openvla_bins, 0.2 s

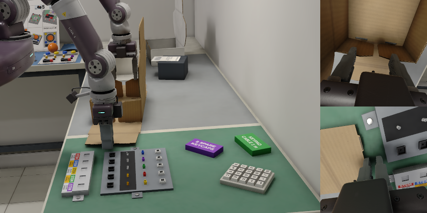R -143 100 1156, 4 94 34, -2 35 -94, 12. L -126 -109 1515, 5 93 35, -100 3 6, 66. Base. Camera 513, -4 -94 -35

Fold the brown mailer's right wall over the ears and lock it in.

128 117 128 128 128 128 35 128 128 128 128 128 128 180 128 128 128
